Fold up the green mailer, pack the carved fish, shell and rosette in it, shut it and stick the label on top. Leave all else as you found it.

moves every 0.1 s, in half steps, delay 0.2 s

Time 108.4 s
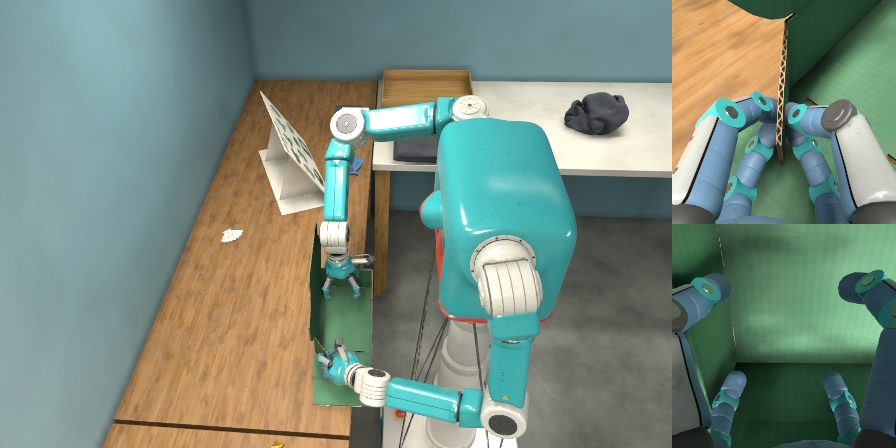C542 R496804514508600502428507431090t500449623i552500623m500552623r449500623e504706569 L486809462443544569536437569000t500505621i508500621m500492622r493500622e584771404

R503542501
R503534501
R503528501
R506528504
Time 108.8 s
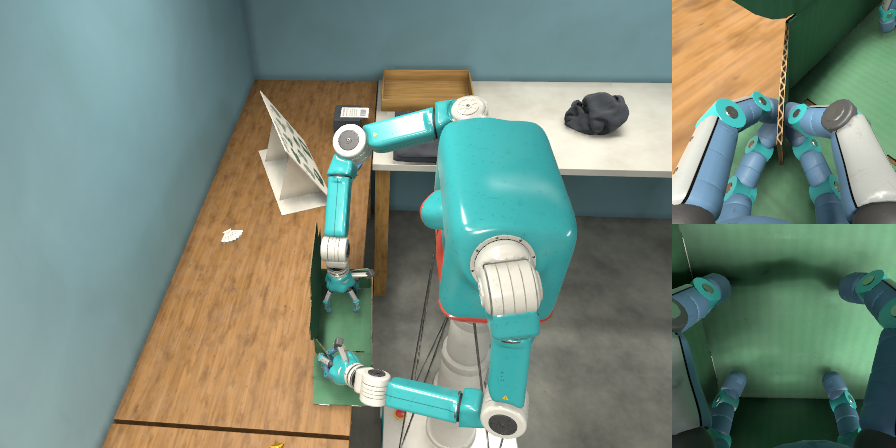C542 R496813514506600501428506431089t500449623i552500623m500551622r449500623e505713566 L486809462443544569536438569000t500506621i508500621m500492622r493500622e584771404

R507528506m500502502
hold
Rm500502503
Rm500503503
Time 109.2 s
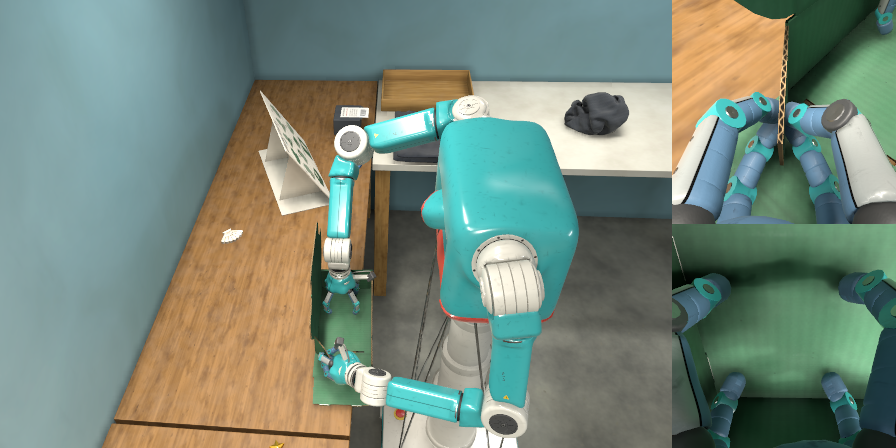C542 R496814514503600501427503431088t500449623i552500623m500550621r448500622e505713567 L486809462443544569536438570000t500506621i508500621m500492622r493500622e584771404

Rm500503504 L497500499500500500500
Rr500500502
Rm500504504
hold
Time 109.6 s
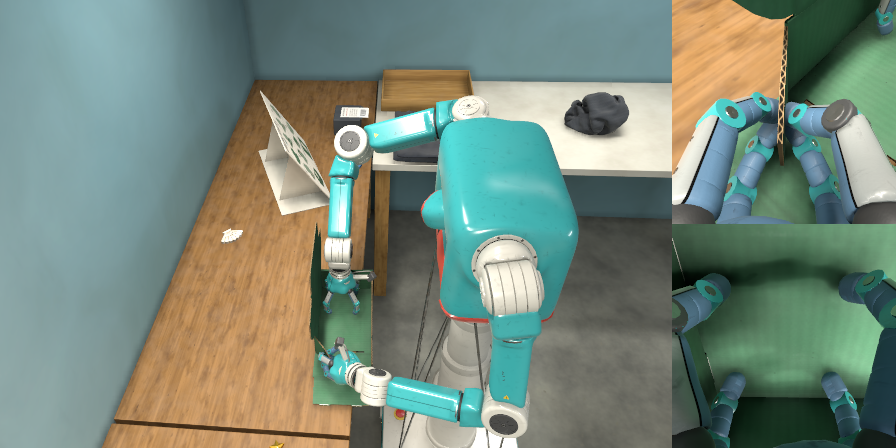C542 R496814514503600500427502431087t500449623i552500623m500549622r448500622e505713567 L486809462442543569536438569000t500506621i508500621m500492622r493500622e584771404

Rm500506503 L498500501500500500500
Rr501500501
Rm500507503
Rm500508503
Lt500480484i470500474m500530473r532500470
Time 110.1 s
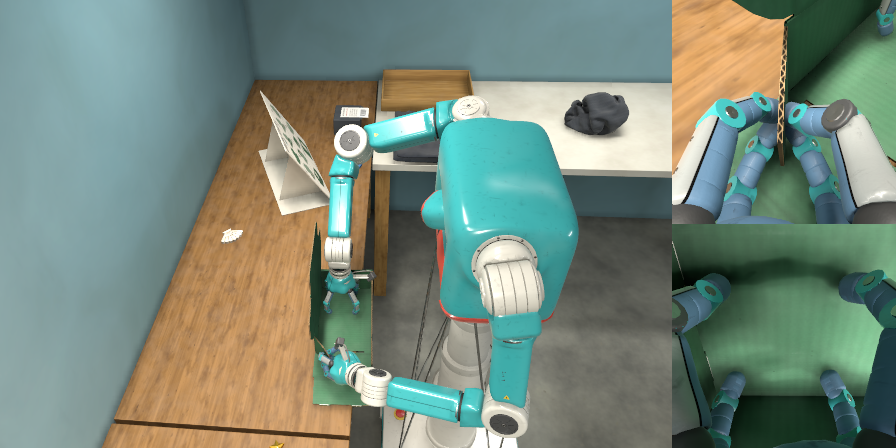C542 R496814514502600500427501431087t500449623i552500623m500549623r448500623e505713567 L486809462442543569536438569000t500506621i508500621m500492622r493500622e584771404

Rm500509502 Lt500490493i484500490m500517489r517500488
R507528506 Lt500501500i501500500m500500501r499500500
Rm500510502 Lt500502500i502500500m500498500r497500500
Lt500503500i503500500m500497500r496500500
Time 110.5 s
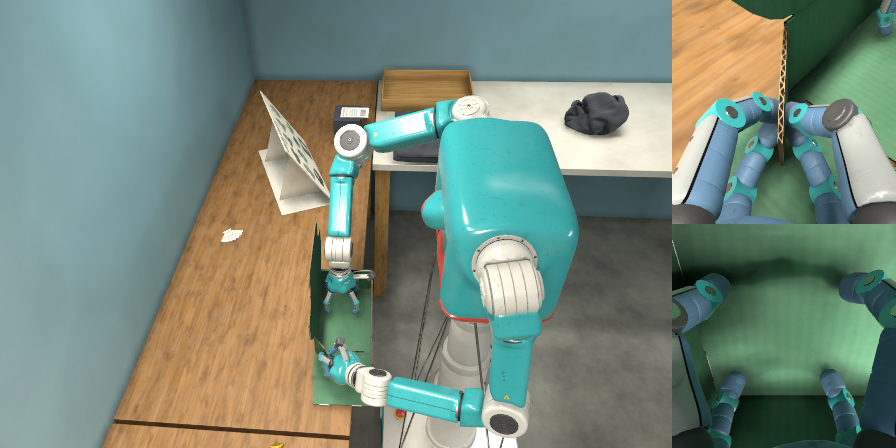C542 R496814514502600499427501431087t500449623i552500623m500549623r448500623e505713567 L486809462442543569536438569002t500507621i509500622m500491622r492500623e584771404

Rm500511501 Lt500504499i503500500m500497499r496500500
Rm500512501 Lt500510500i509500500m500491500r489500500
L496498500t500512501i511500501m500489500
Rm500513501 Lt500508502i507500501m500492501
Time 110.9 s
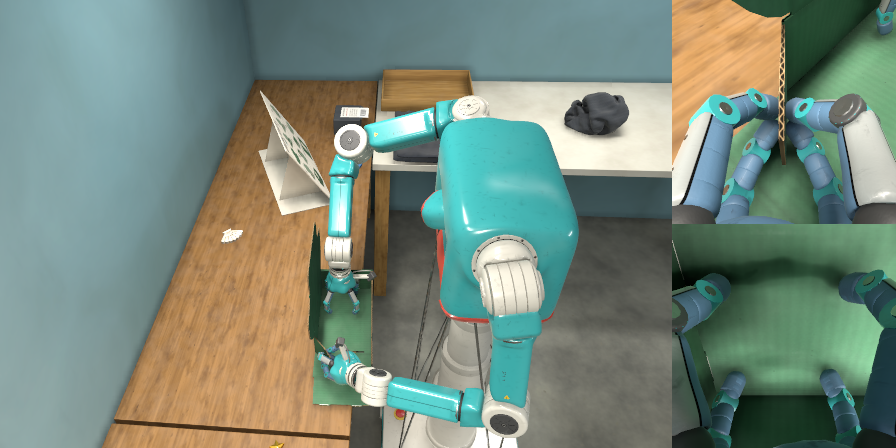C542 R496814514502600499427501431087t500449623i552500623m500549623r448500623e505713567 L486809462442543569536438569012t500513621i513500622m500487622r487500623e584771404

Rr502500500 Lm500496501
Rm500514500
L497504497499500498500i500500501
Rm500515500 L500508494498500494500
L503506492
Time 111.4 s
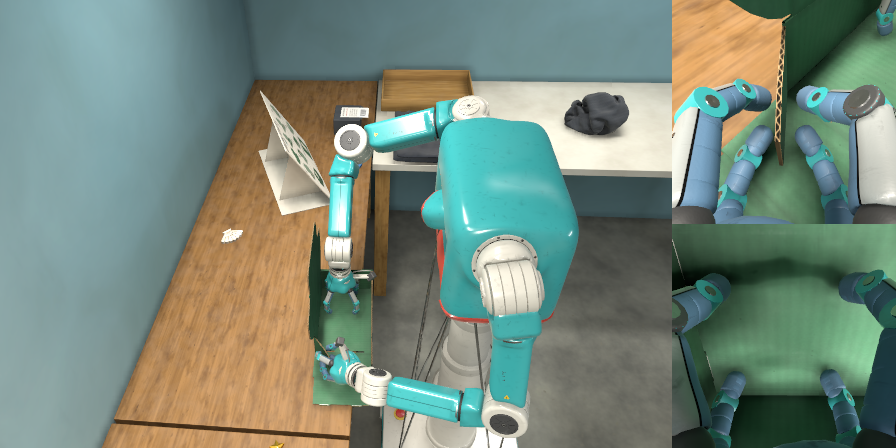C542 R496814514502600499428501431087t500449623i552500623m500549623r448500623e505713567 L486809462442543569536438569028t500521623i520500623m500479623r479500623e584771404

Rm500516500 L505498491
Rr502500501 L508488488
Rm500517500 L514482481
L520480474
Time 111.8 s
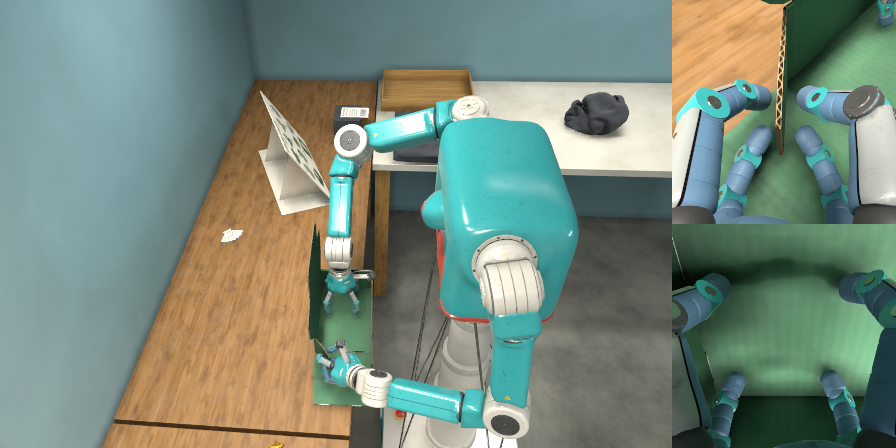C542 R496814514502600499428501431088t500449623i552500623m500550623r448500623e505713567 L488809460443545569535438570028t500521623i520500623m500479623r479500623e585770403

Rm500518500 L521478472
L513484479
L503492492
Rm500519499
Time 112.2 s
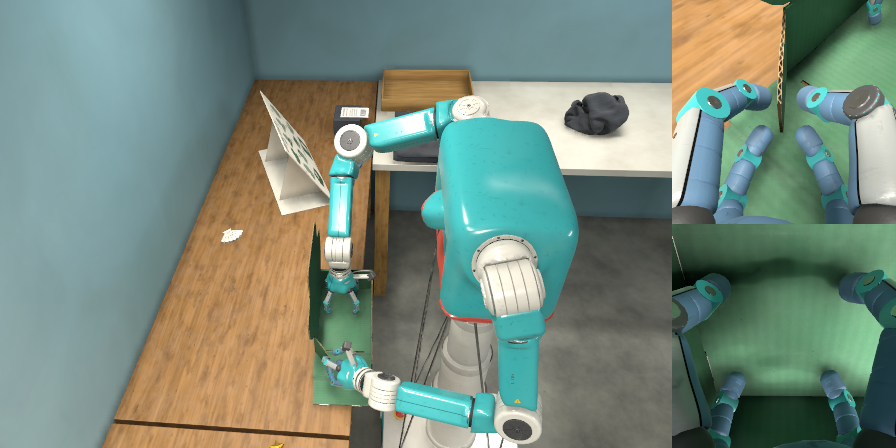C542 R496814514502600499428501431088t500449623i552500623m500550623r448500623e505713567 L492805455443545568535438570028t500521623i520500623m500479623r479500623e591768399

hold
Rm500520499
hold
Rm500521499 L496500500
L493502499
L493502499
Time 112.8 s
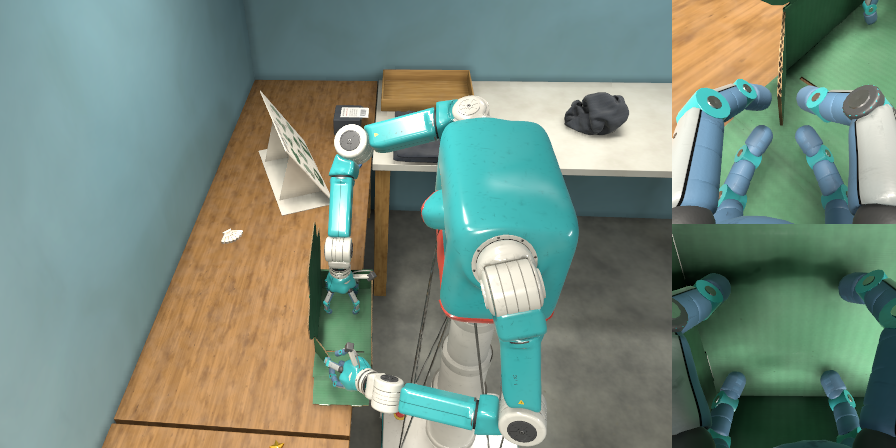C542 R496814514502600500428501431088t500449623i552500623m500550623r448500623e505713567 L493804455443545569535438570028t500521623i520500623m500479623r479500623e591768399

hold
Rm500522499
hold
L497498499498500496500t500503500i503500499m500497500r497500500
L508482499491502478500t500512500i512500499m500489500r489500500e496504512
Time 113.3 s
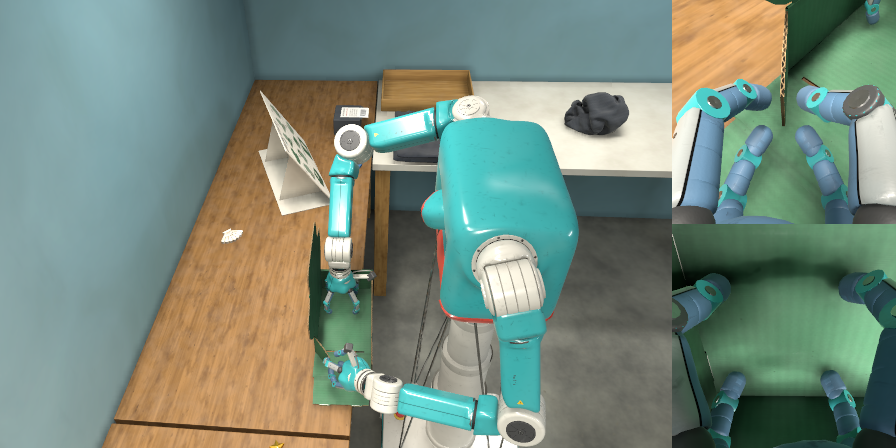C542 R496814514502600500428501431088t500449623i552500623m500550623r448500623e505713567 L492805454443545569535438570028t500521623i520500623m500479623r479500623e590768399

Rr502500501 L520462496482502451500t500519500i520500500m500481500r481500500e481506512
Rm500522498 L525454492475500439500t500524500i526500500m500475500r475500500
L524452490473502440500t500526500i528500500m500472500r472500500
Rm500522498 L522458491471510451500t500525500i528500500m500471500r471500500
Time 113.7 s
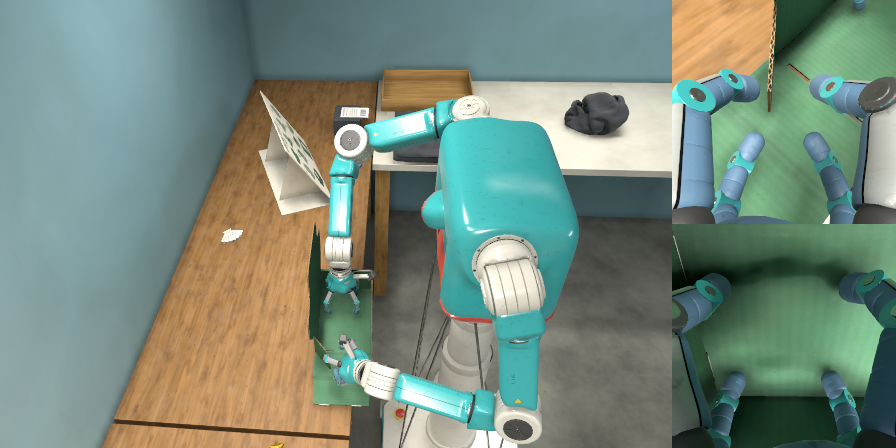C542 R496814514502600499428501431089t500449623i552500623m500551623r448500623e505713567 L497798453461568562517439577062t500539623i537500623m500463623r463500623e586769400

L518466492470522469500t500525500i527500500m500473500r473500500
L512474493469538489500t500517500m500482499
L506482493471552503500i509500499
L501484493472558512500
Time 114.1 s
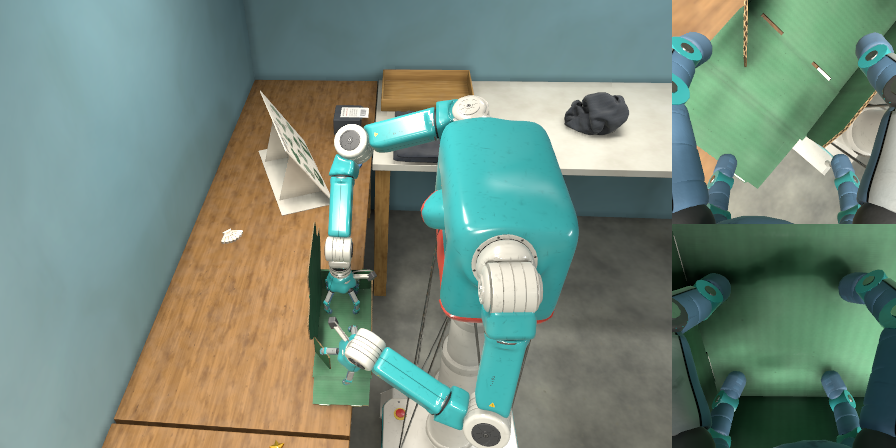C542 R496814514502600499428501431089t500449623i552500623m500551623r448500623e505712567 L502791451487587547518455587126t500570623i571500624m500430624r429500624e569768395

Rm500523498 L502486495474562515500
L502486495475562517500
L504488494476562516500
Rm500523497 L503490492479564511500e447464466
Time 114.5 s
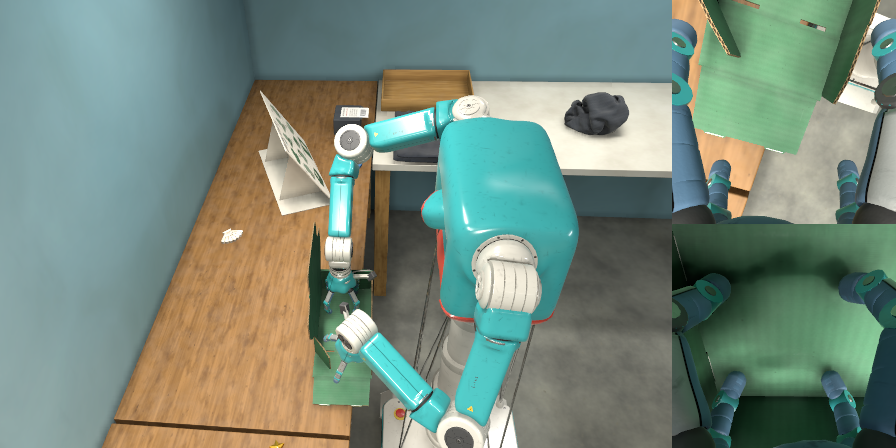C542 R496814514502600499428501431089t500449623i552500623m500551623r448500623e505712567 L503788449495595532561477576126t500573623i573500623m500428623r427500623e556762387

L503492492480564508500e442454459
Rm500523497 L504496490483564507500e442448459
L507498491485566506500e453456470
L507500491484566504500
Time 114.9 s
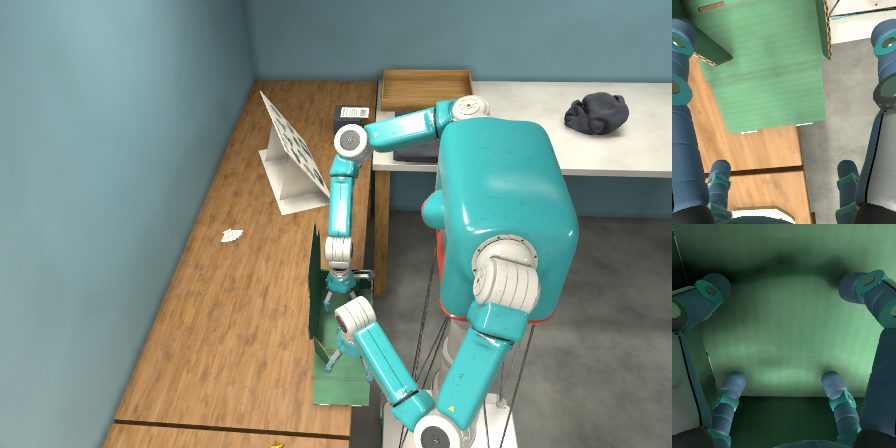C542 R496814514502600500428501431089t500449623i552500623m500551623r448500623e505712567 L505786447500598519592493539126t500573623i573500623m500428623r427500623e544753379

L505500491486566504500
L503508492488568503500
L502516495488568503500
L499522498490568502500
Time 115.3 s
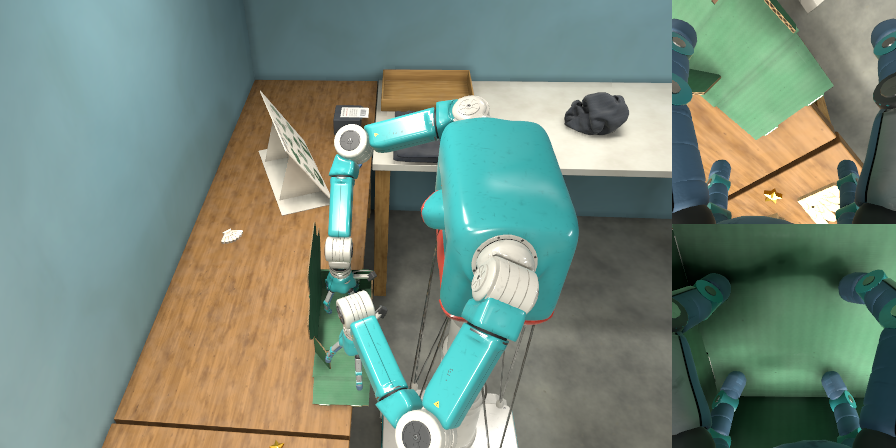C542 R496814514502600500428502431089t500449623i552500623m500551623r448500623e505713567 L507787445503600507599498489126t500573623i573500623m500428623r427500623e536746377

L497528499492568501500
L497534499494568500500
L496532500494566502500
L496522500496544502500
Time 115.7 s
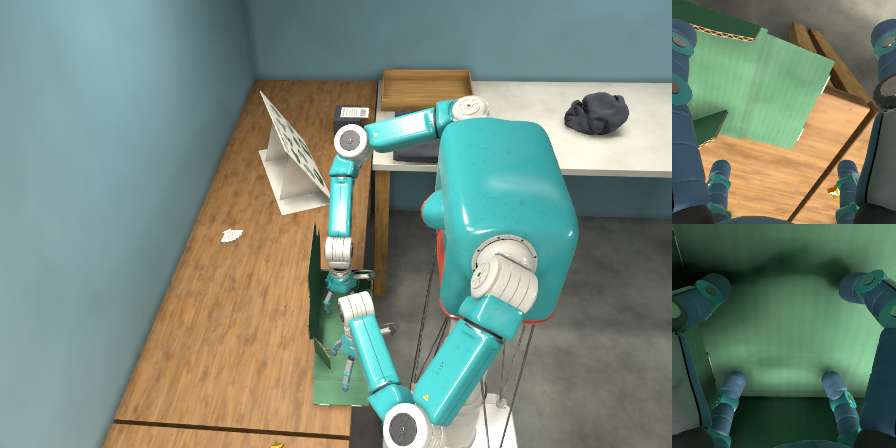C542 R496814514502600500428502431089t500449623i552500623m500551623r448500623e505713567 L508793444503600499581497441126t500573623i573500623m500428623r427500623e531743377

hold
L497500499499504498500
Rm500523498
hold
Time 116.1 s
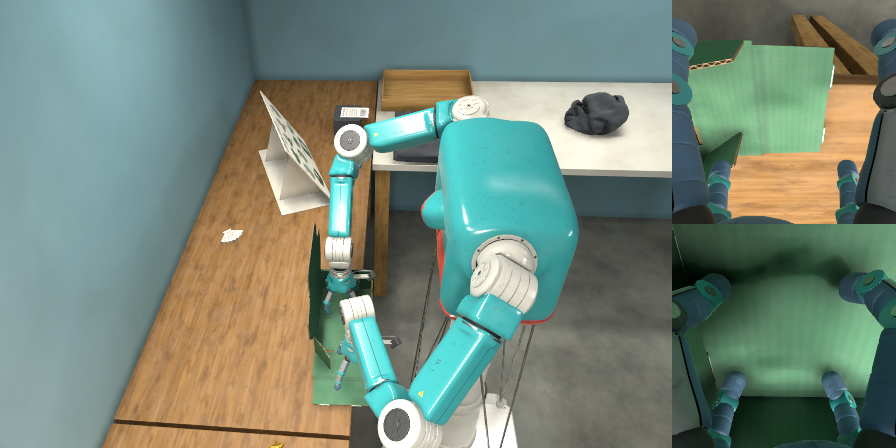C542 R496814514502600500428502431089t500449623i552500623m500551623r448500623e505713567 L508796444502600497567496426126t500573623i573500623m500428623r427500623e529742377

Rr501500502
R503524503
R503520503
Rr501500501
hold
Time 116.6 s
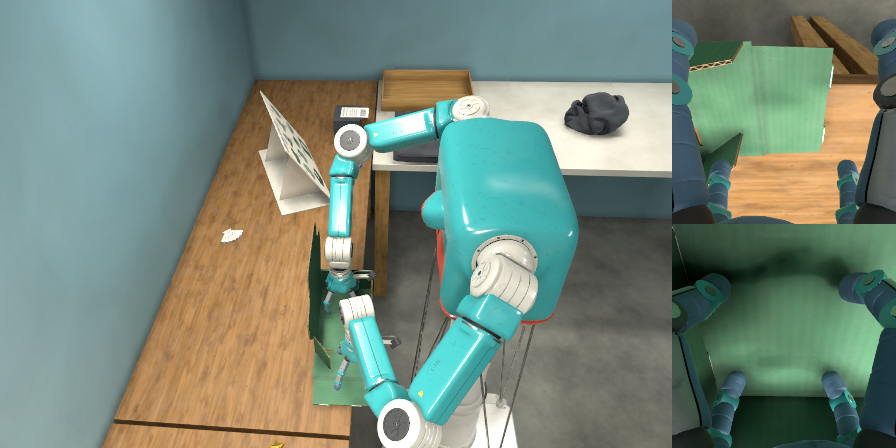C542 R496814514503600500428502431090t500449623i552500623m500552623r449500624e505712567 L508796444503600497567496426126t500573623i573500623m500428623r427500623e529742377

L498500501
Rr501500500
Rm500521497 L497502499
R503520503 L497522499503498501500
R503518503 L500548500503498503500
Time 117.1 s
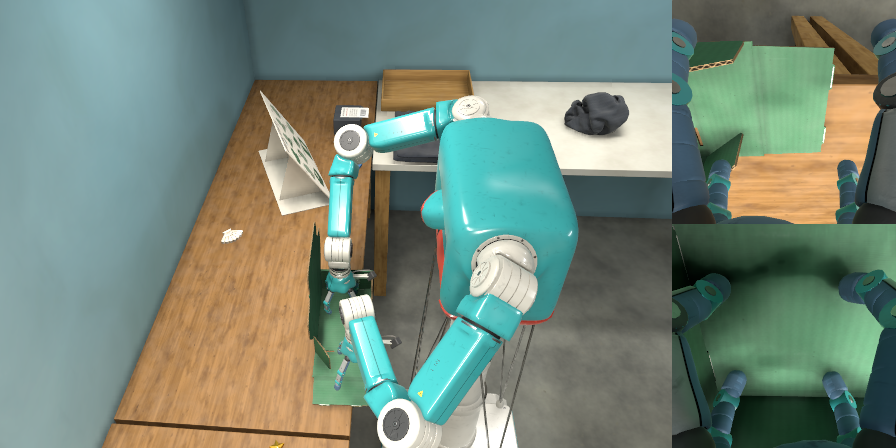C542 R496814514503600500428502431090t500449623i552500623m500552623r449500624e505712567 L508796444503600497567496426126t500573623i573500623m500428623r427500623e530742377

L497556499503498503500
Rr500500499 L490550498503498503500
Rm500519497 L475532497
L459512500
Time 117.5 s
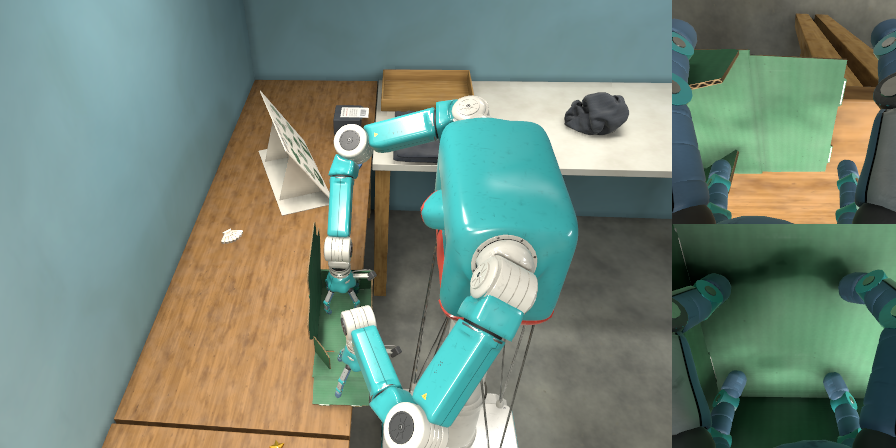C542 R496814514504600500428503431091t500449623i552500623m500553623r449500623e505713567 L507807444501600499568499427126t500573623i573500623m500428623r427500623e533745377

Rm500518498 L453502502
L454500504
Rm500517499r499500501 L460500512
Rm500516499 L467500525
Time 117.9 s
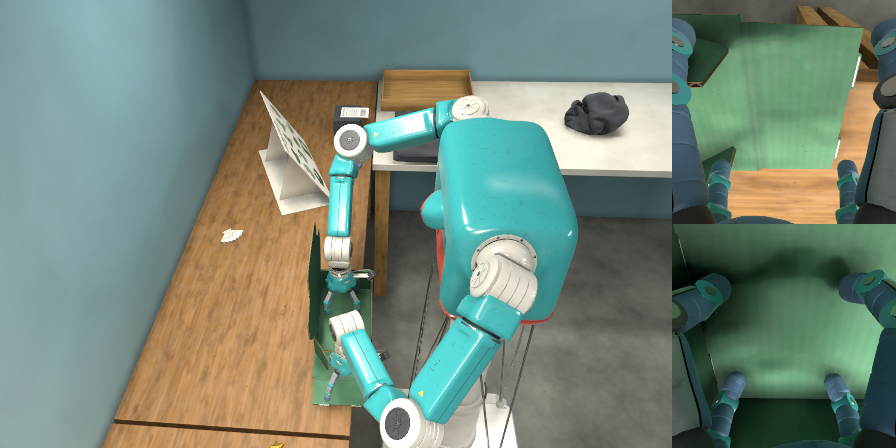C542 R496814514504600500428502431092t500449623i552500623m500555622r449500623e505713568 L499809444500600499568499427126t500573623i573500623m500428623r427500623e530745380

R503516501 L478498535
Rm500515499 L487498542
L496500547
Rm500514499 L499500550
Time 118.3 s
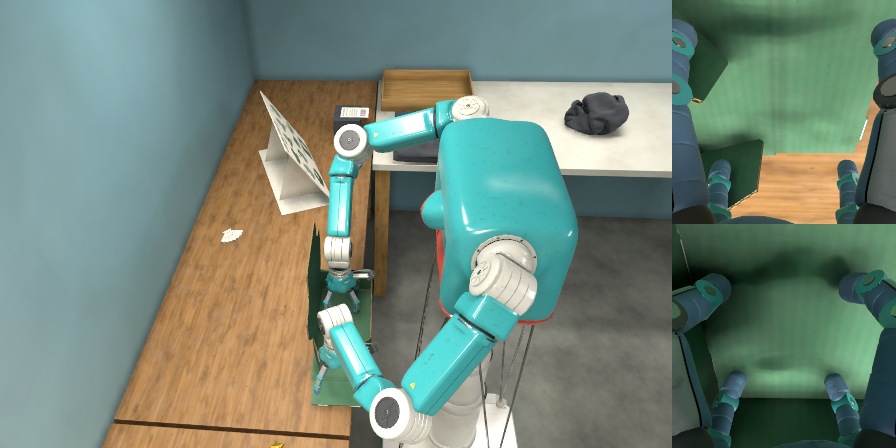C542 R496814514504600500427503431092t500449623i552500623m500555623r449500623e505713568 L494809451500600500568499427126t500573623i572500623m500428623r427500623e525746387

L501500549
Rm500513499 L501498545i503500499
Rm500512500 L499498518500502500500
Rr498500500 L496500484500506500500i504500499
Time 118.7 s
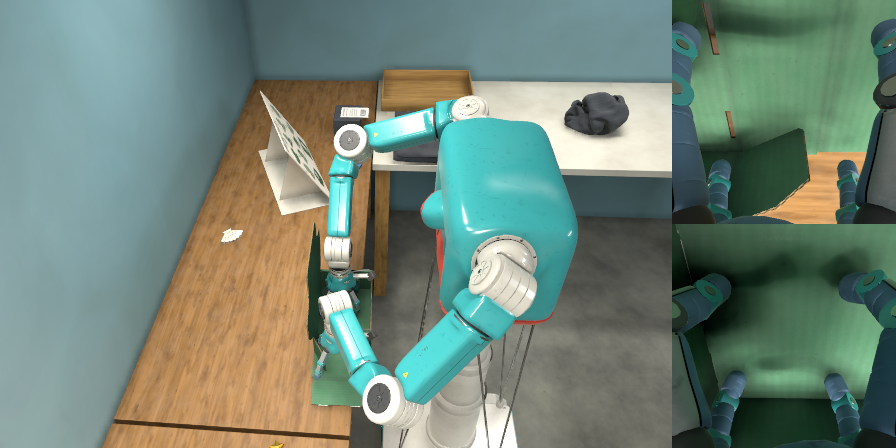C542 R496814514504600500427503431092t500449623i552500623m500554623r449500623e505713568 L494809462500600499568500427126t500573623i570500624m500428623r427500623e522748396

Rm500511500 L493500453502510499500
L493500436502514499500
Rm500511500 L492500430500514500500
Rm500510500 L490502428500514500500i499500500
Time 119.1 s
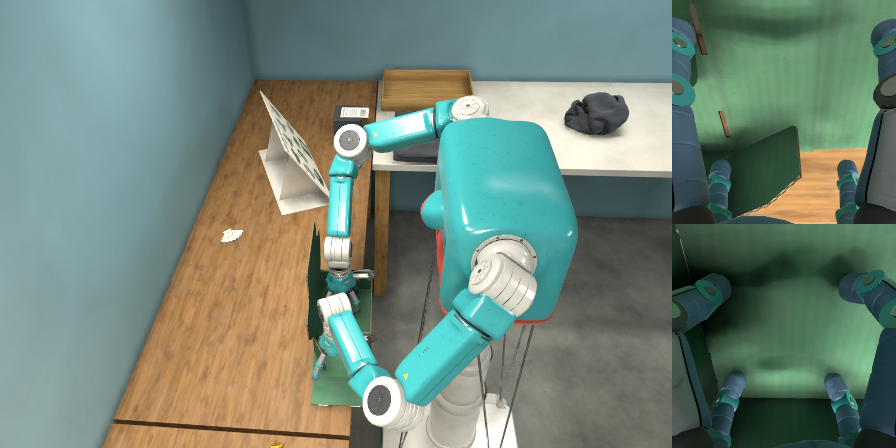C542 R496814514504600500427503431092t500449623i552500623m500554623r449500623e505713568 L493809454500600500562500422126t500573623i574500623m500428623r427500623e524746389

L490502428500516500500
Rm500509500r498500500 L489502431500516500500
L478502446500514500500
Rm500508501 L463502463499512498500
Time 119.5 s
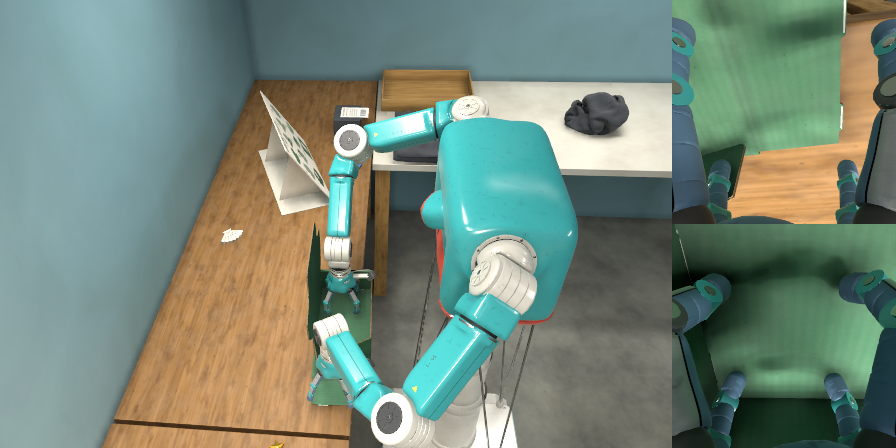C542 R496814514504600500427503431092t500449623i552500623m500554623r449500623e505713568 L491809438500600500553500415126t500573623i573500623m500428623r427500623e528740378

L452500483499510498500
L447498498498510501500
Rm500507501 L461498516
L480500530500502500500
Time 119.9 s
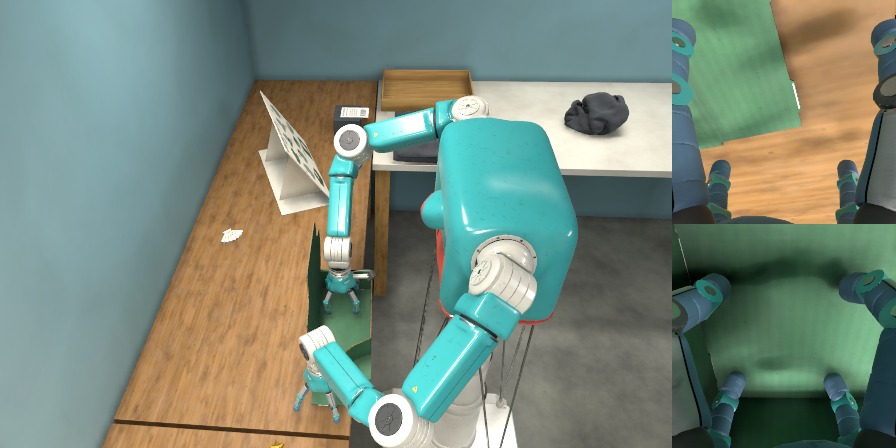C542 R496814514504600500427502431091t500449623i552500623m500553623r448500623e505713568 L482810434501600500545499411126t500573623i573500623m500428623r427500623e524738379

L500500530
Rm500507501 L515500526
L529500518
Rm500506501 L539498510
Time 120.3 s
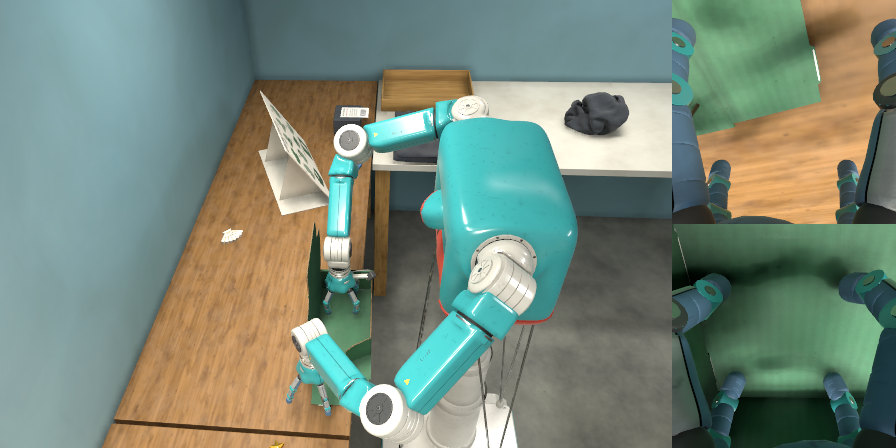C542 R496814514504600500427502431091t500449623i552500623m500553623r448500623e505713568 L481810440500600499544499410126t500573623i573500623m500428623r427500623e522739383

L538498508
L536500513500498500500
L536500518500496500500
R504518505m500505502 L534498518500496500500
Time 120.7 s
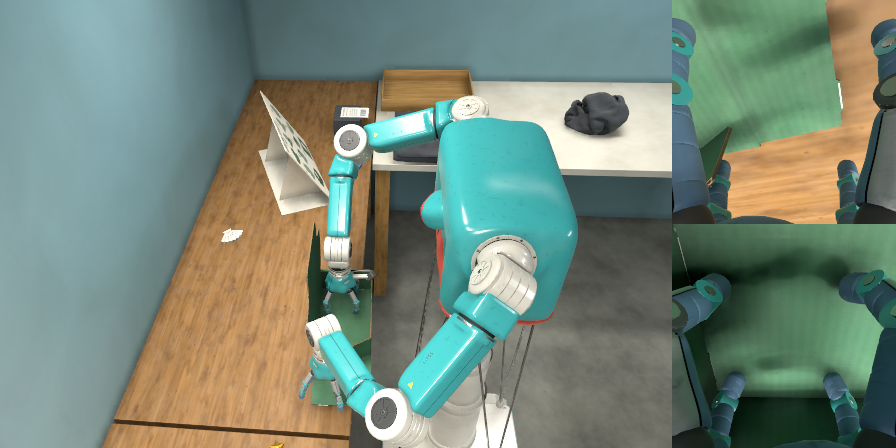C542 R496814514504600500427502431091t500449623i552500623m500553623r448500623e505713568 L490810442500600499545499411126t500573623i573500623m500428623r427500623e525741382

L521498513502496499500
Rr499500501 L507500506
hold
hold
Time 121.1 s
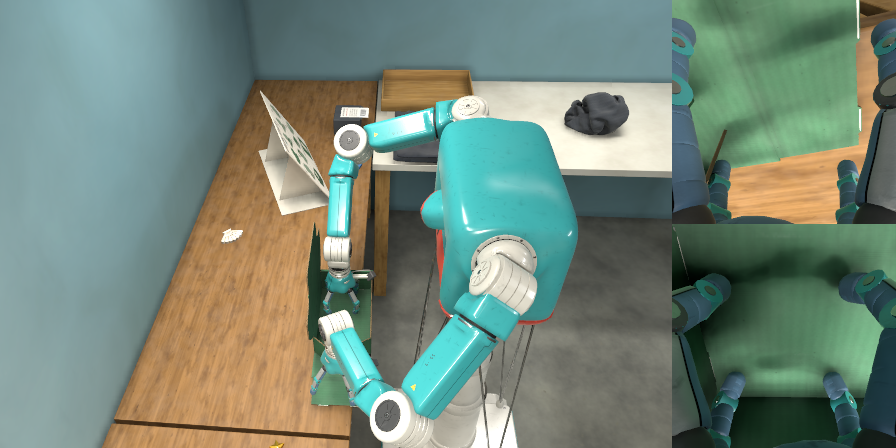C542 R496814514504600499427502431090t500449623i552500623m500553623r448500623e505713568 L495810445500600500547500412126t500573623i573500623m500428623r427500623e526743382

Rm500505501
Lm500499500
Rr499500500
Rr500500499 L500498500
Rr500500499
Rm500504501
R506518504
Rr501500501
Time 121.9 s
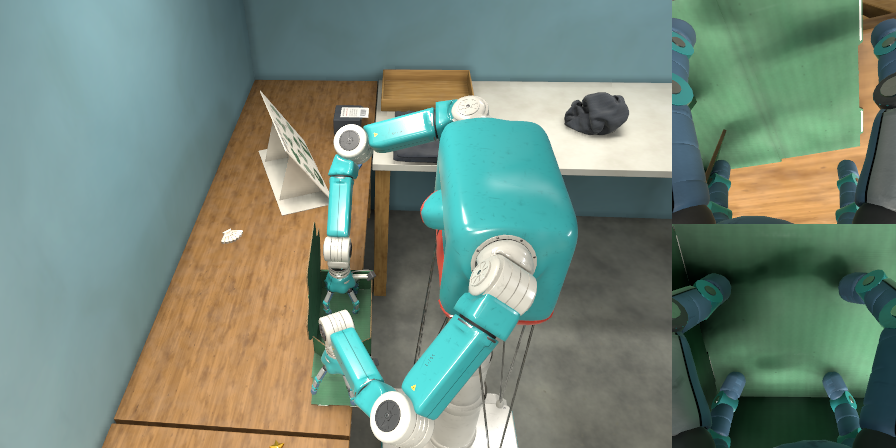C542 R496814514504600499428502431090t500449623i552500623m500552623r448500623e505713568 L495810445500600500547500412126t500573623i573500623m500427623r427500623e526743382

L502498504499496498500
L507498517499486498500
L510500528498480501500
L509500533498480501500
Rm500504502 L508498534500482500500
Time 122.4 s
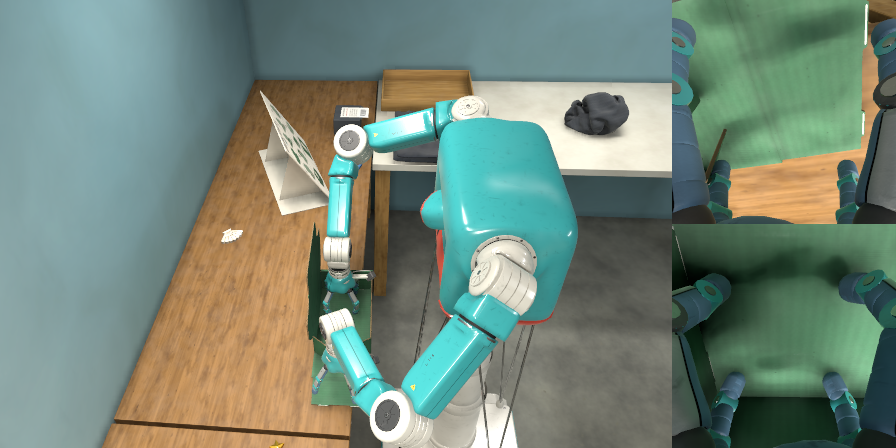C542 R496814514504600500427502431090t500449623i552500623m500552623r448500623e505713567 L496810448501600500553499415126t500573623i573500623m500427623r427500623e526745384

L500498537500486500500m500499499
L495500539500492500500
L494498542500494500500
L492498544500494500500m500496498
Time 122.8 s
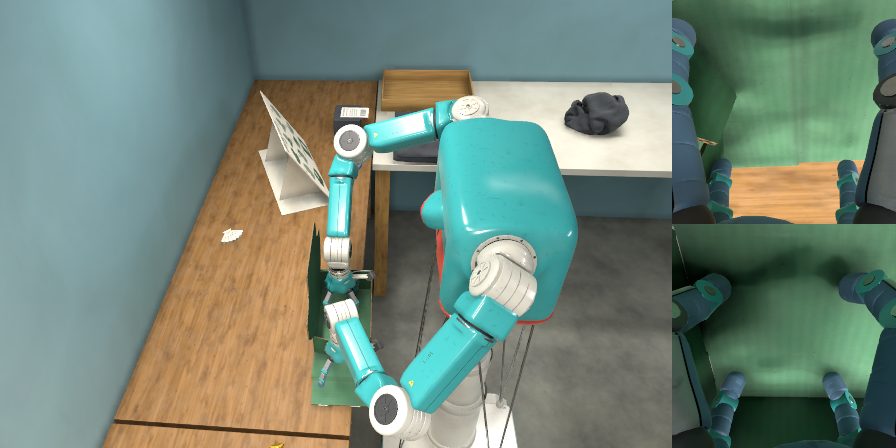C542 R496814514503600500427502431090t500449623i552500623m500552623r448500623e505713567 L497810455500600499563499423126t500573623i573500623m500430624r427500623e525748391

Rr502500501 L492498544502496499500m500495498
Rm500504502 L494498542502496499500m500495498
L493498540m500495498
Rr502500500 L491498536500498500500i504500498m500495498
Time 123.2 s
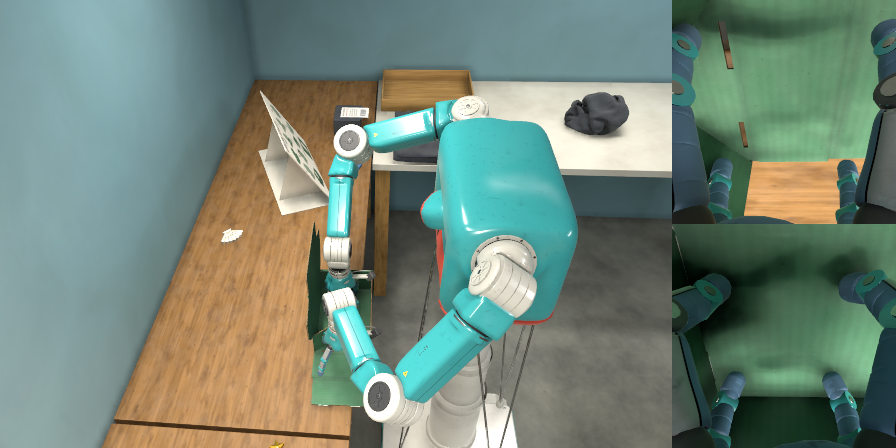C542 R496814514504600500427502431090t500449623i552500623m500552623r448500623e505713567 L496810464501600499566499425126t500572623i570500624m500430624r427500623e523750399

L489500526500498500500i505500498m500495498
Rm500503502 L489500515
L492498508
Rr502500500 L495498504
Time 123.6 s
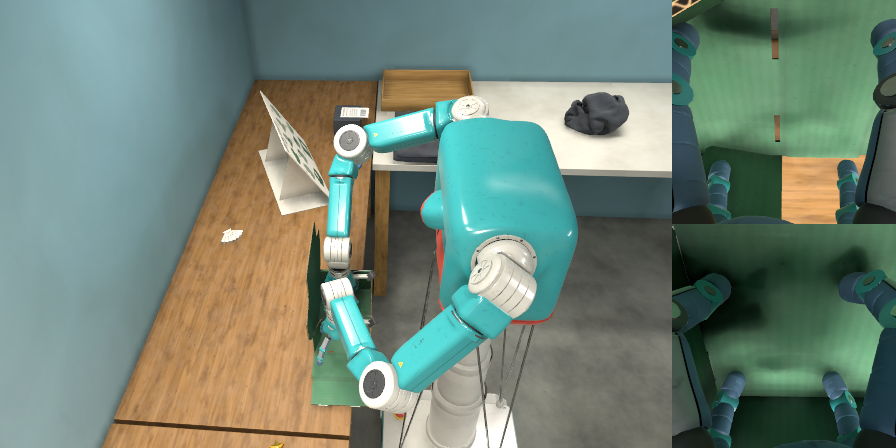C542 R496814514503600500427502431090t500449623i552500623m500552623r448500623e505713567 L494810471501600499568499426126t500572623i572500623m500426623r427500623e521750405

L499498503
L503500501
Rr502500500 L510500498e501498493
Rm500504501 L517500493
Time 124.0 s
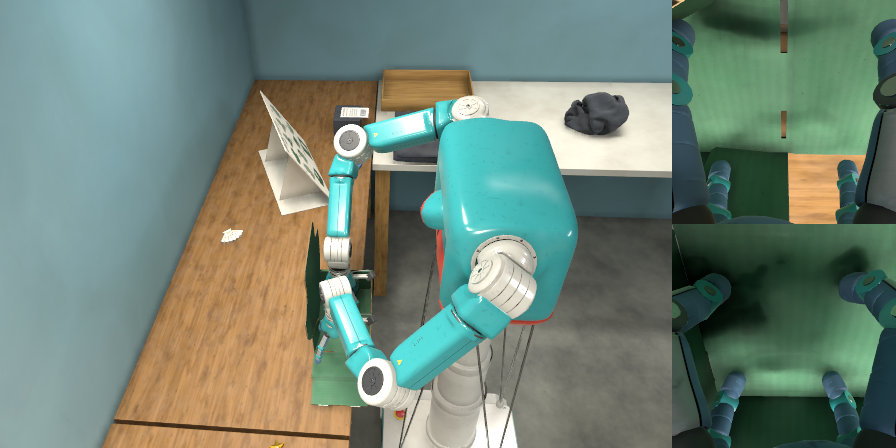C542 R495814514503600499427502431090t500449623i552500623m500552623r448500623e505713567 L494809472500600499568499426126t500573623i573500623m500427623r427500623e521750405

L515498485m500499500
L513498473
L505498459i501500500m500501501
L498500449
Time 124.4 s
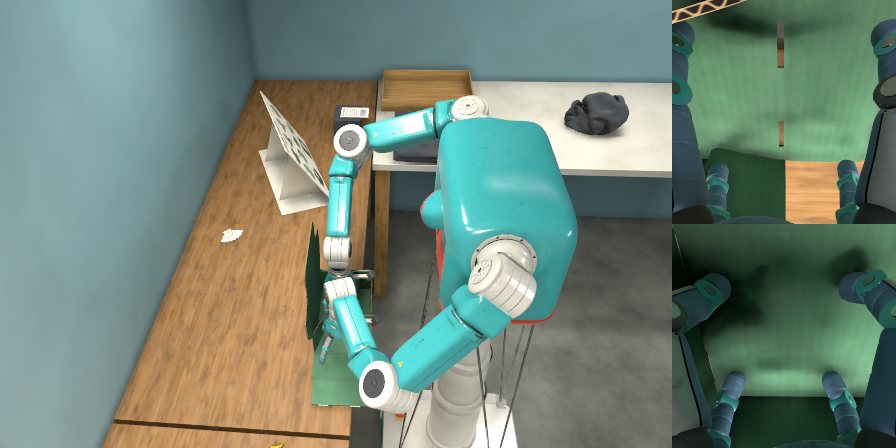C542 R495814514503600499428502431090t500449623i552500623m500552623r448500623e505713567 L497809469500600499568499426126t500573623i574500623m500425622r427500623e522750401

L495498446
L493490447i500500499m500501500
L492482445m500501500
L493480453i499500500m500501500
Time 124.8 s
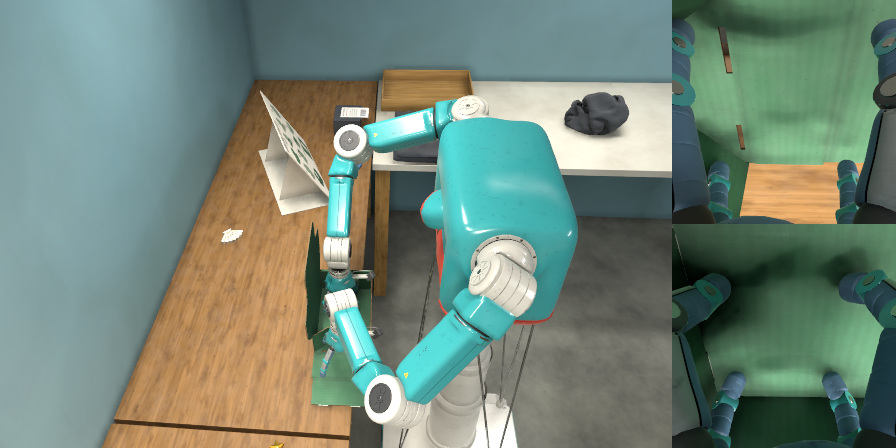C542 R495814514504600500428502431090t500449623i552500623m500552623r448500623e505713567 L497809458500600499568499426126t500573623i574500623m500426623r427500623e525748391

L496488476
R507518506
Rm500504502
hold
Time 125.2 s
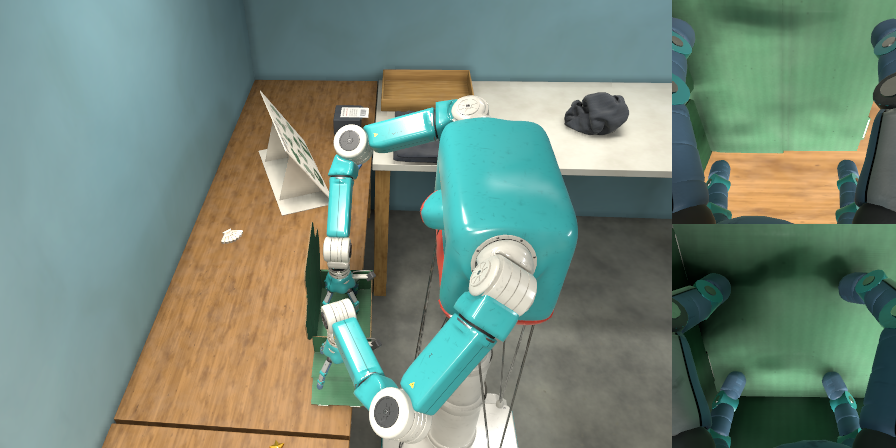C542 R495814514504600500428502431090t500449623i552500623m500552623r448500623e505713567 L496806451501600499568499426126t500573623i573500623m500427623r427500623e526745386

Rr502500501
L503498497501500502500t500497500i496500500m500504500r503500500
L538490482505496517500t500488500i488500500m500512500r512500500
L581482466512492534500i488500500m500512500
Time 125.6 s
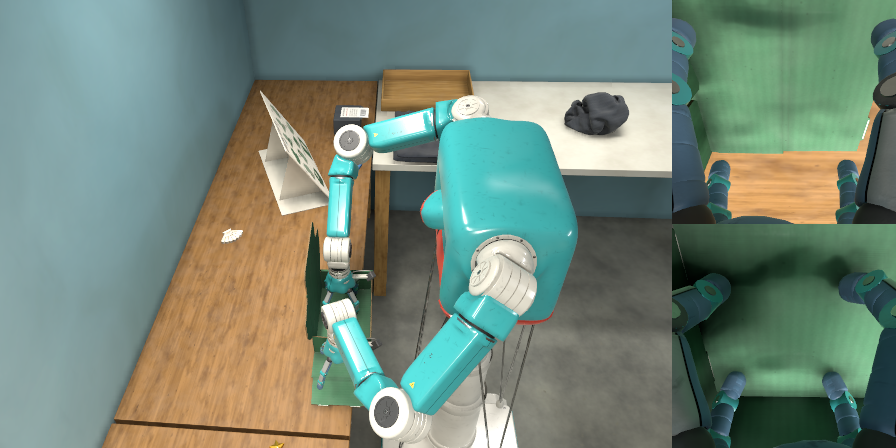C542 R495814514504600499428502431090t500449623i552500623m500552623r448500623e505713567 L496806451500600499568499426126t500572623i573500623m500427623r427500623e527745385

L603488466517492545500t500490499i489500499m500511499r510500499
L603500477518494549500t500494499i489500499m500511499r510500499
L593512489518496549500t500494500i495500500m500504500r509500500
L581522497518496549500t500495500i495500500m500505500r505500500e633512471
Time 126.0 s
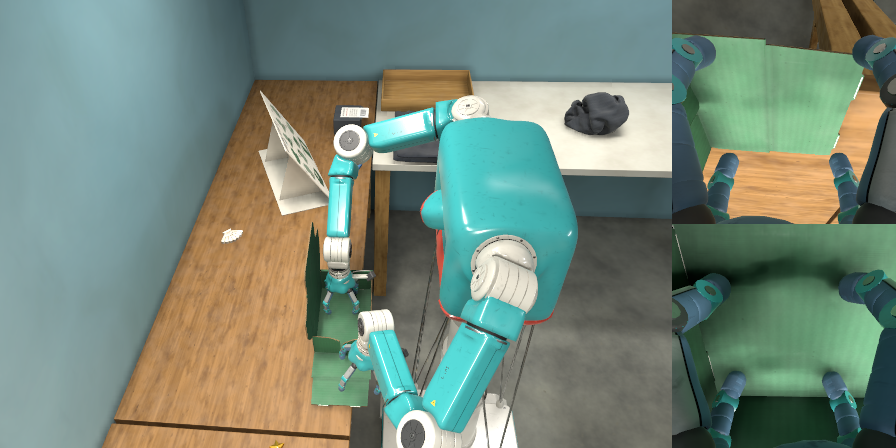C542 R495814514503600500428502431090t500449623i552500623m500552623r448500623e505713567 L513804445474596508568525431104t500559623i558500623m500442623r441500623e549747369

L566532498516496548500t500498500i496500500m500504500e622510486
L545546503515498546500t500495501i482500499m500519499r516500499
L522558506513500542500t500499500i499500500m500501500r501500500
L505566507510502535500t500498500
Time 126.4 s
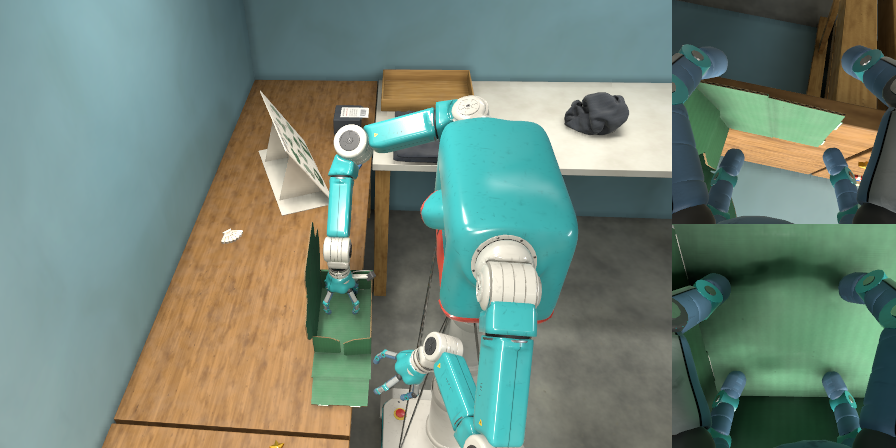C542 R495814514503600500428502431090t500449623i552500623m500552623r448500623e505713567 L530810444442579519555556438092t500554623i551500623m500448623r448500623e576750366

L490568508508502529500e530528535
L482564508507502521500e508530536
L478556505504500514500e497528534
L473548503501500508500
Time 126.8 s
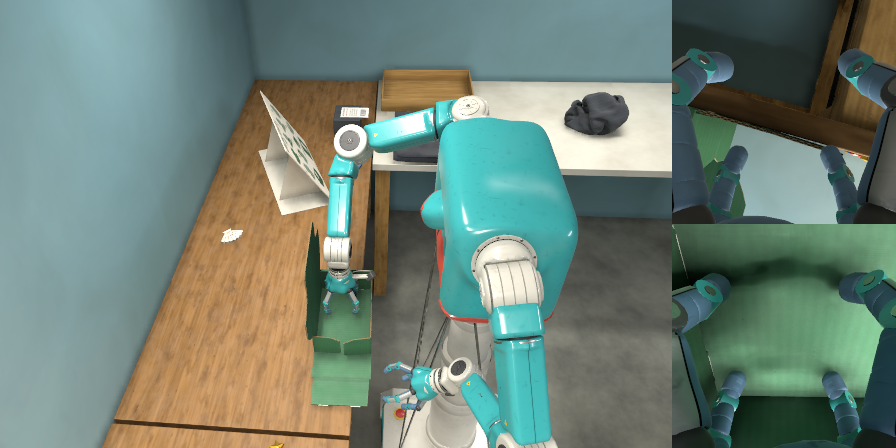C542 R495814514503600500428502431090t500449623i552500623m500552623r448500623e505713567 L531824446425560526538572443089t500552623i551500623m500449623r449500623e585756373

Rr501500500 L475538502
L485518500
hold
Rm500503502 L497498499
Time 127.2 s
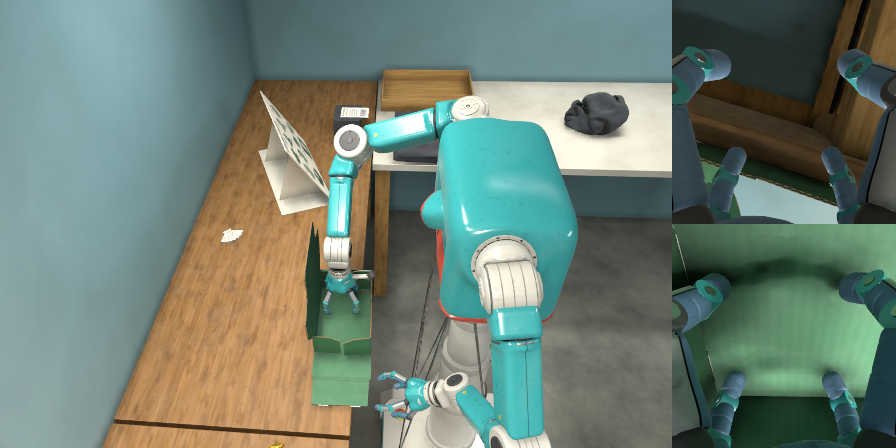C542 R495814514503600500428502431090t500449623i552500623m500552623r448500623e505713567 L526834447422556527534575443090t500552623i551500623m500449623r449500623e582760378

hold
L491498499
L474500500502500499500
L459502500
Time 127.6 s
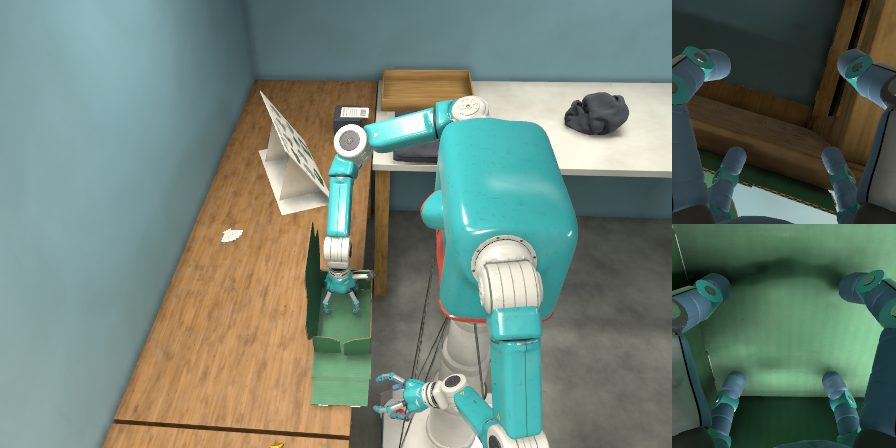C542 R495814514503600499428502431090t500449623i552500623m500552623r448500623e505713567 L526834447422556527534575443090t500552623i551500623m500449623r449500623e582760377

L456498499
L465490499502502499500
L477476497504504500500
L486464497506504500500
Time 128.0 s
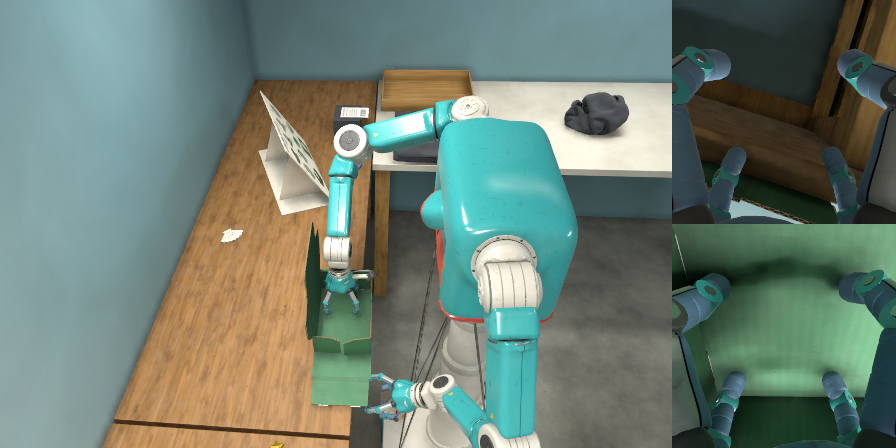C542 R495814514503600499428502431090t500449623i552500623m500552623r448500623e505713567 L518834447422556528534575444089t500552623i551500623m500449623r449500623e577760377

L492456501507504495500e483478470
L493454505505506491500m500498500
L493454509504508490500m500497500
L493456514504508488500
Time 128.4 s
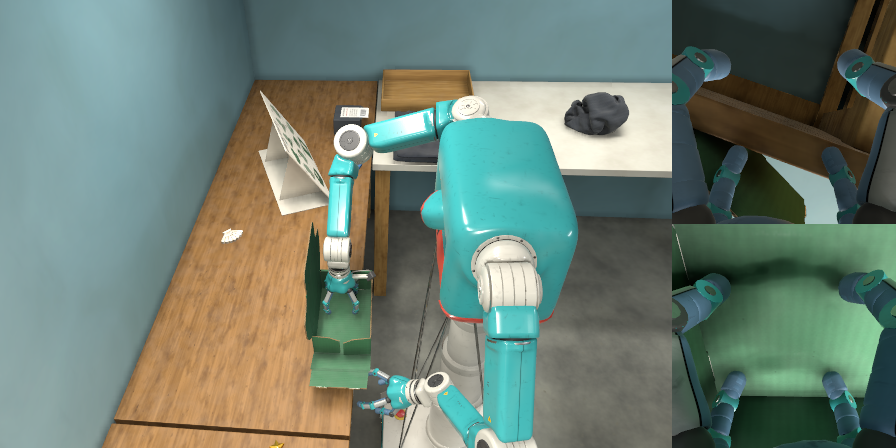C542 R495814514503600499428502431090t500449623i552500623m500552623r448500623e505713567 L516826447425557533535577446088t500552623i551500623m500451623r449500623e574755371

L491456519500510485500m500496500
L488462522499512481500
L487470527502510480500
L490478534508504477500m500497499
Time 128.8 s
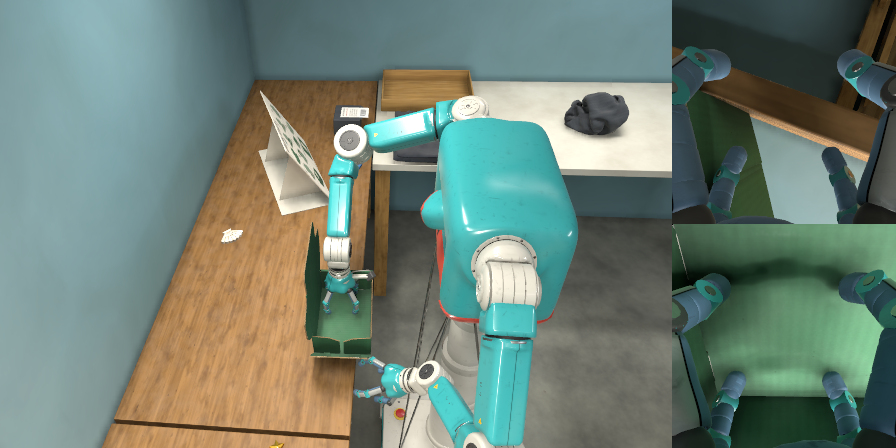C542 R495814514503600499428502431090t500449623i552500623m500552623r448500623e505713567 L514817451434565538539573444089t500552623i551500623m500449624r449500623e565750367

L495484539512496478500
L496486538514492481500
L496484528512490488500
L494476518512492497500e495502504
